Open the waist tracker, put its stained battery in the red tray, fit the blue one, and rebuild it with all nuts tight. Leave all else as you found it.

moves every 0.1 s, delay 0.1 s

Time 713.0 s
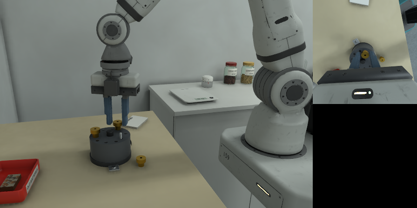C519 R476568405500600500600500497029e546449408

R500500500500441500500
R500500500500441499500
R500500500501441499500
R500500500501441500500
R500499500500441500500
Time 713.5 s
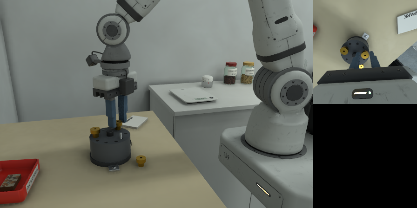C519 R476569405500600500547500588029e546449407

R500499501500441500500
R500500500500441500500
R500500500500441500500
R501500500501441500500
R501500500501441500500
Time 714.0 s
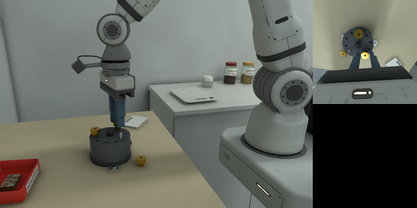C519 R476568405500600500442500581029e546449408

R500500500500441500500
R500500500500441500500
R500499500501441500500
R500499500501441500500
R500500500500441500500
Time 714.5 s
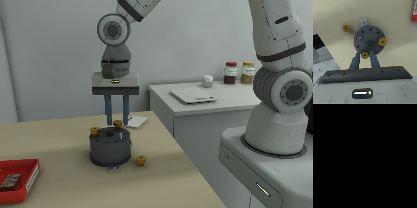C519 R476568405500600500401500483029e547449407

R500500500500443500500
R500500500500449500500
R500500500501459500500
R500500500500476500500
hold
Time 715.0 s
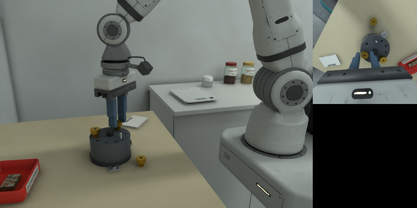C519 R476568405500600500459500409029e546449407

hold
hold
R500500500500500500485
hold
hold
hold
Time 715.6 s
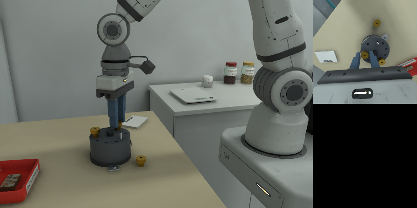C519 R476568405500600500466500406024e546449408

hold
hold
R500500500500509500500
R500500500500525500490
R500500500500541500500
R500500500500552500500
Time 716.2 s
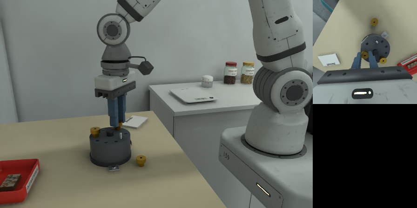C519 R476568405500600500450500414022e546449408

R500500500500557500500
R500500500500558500500
R500500500500559500500
R500500500499559500500
R500500500499559500500
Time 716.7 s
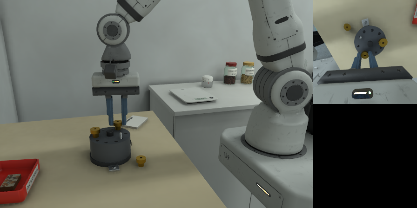C519 R476568405500600500400500500021e546449407

R501500500500559500500
R501500500500559500500
R501500500500559500500
R501500500500559500500
R501500500499559500500
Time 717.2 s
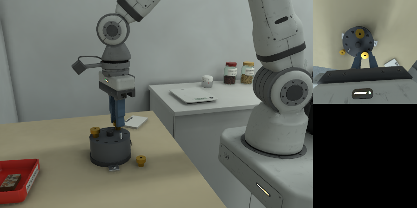C519 R476568405500600500456500590021e546449407

R501500500499559500500
R501500500500559500500
R501500500500559500500
R501500500500559501500
R501500499500559501500
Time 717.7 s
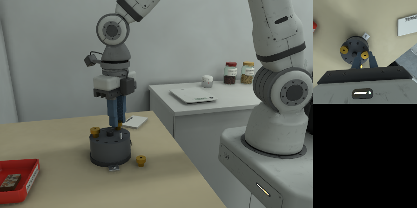C519 R476569405500600500561500579021e546449407

R501500499499559500500
R501500499499559500500
R501500499499559500500
R500500499499559501500
R500500499499560501500
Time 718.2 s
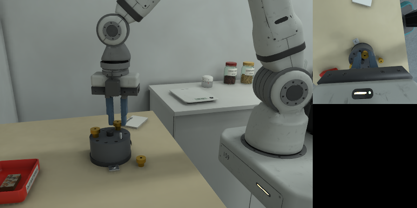C519 R476569405500600500598500481021e546449407

R500500499500555500500
R500500499500547500500
R500500499500533500510
R500500500500515500508
hold
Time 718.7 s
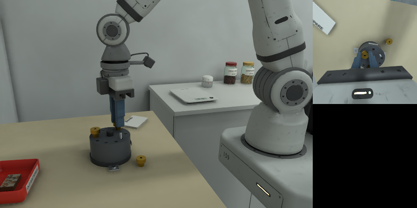C519 R476569405500600500545500410022e546449407

R500499500
R500499500500491501500
R500500500500475501500
R501500500500460500500
R500500500500449499500
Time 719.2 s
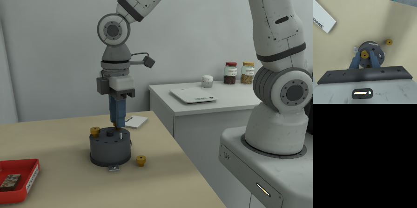C519 R476569405499600500557501418029e547449407

R500500500500443499500
R500500500500441500500
R500500500500441500500
R500499500500441500500
R500500500500441500500
